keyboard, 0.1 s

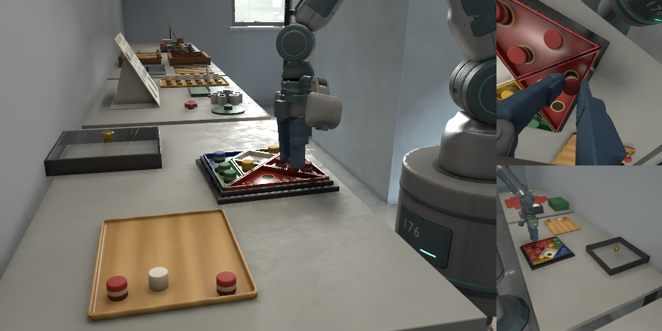R 104 326 949, 3 100 -8, 41 -9 -91, 26. Base. Camera 394, 0 33 94, 100 0 0

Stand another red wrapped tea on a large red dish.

> d1 f6 x6
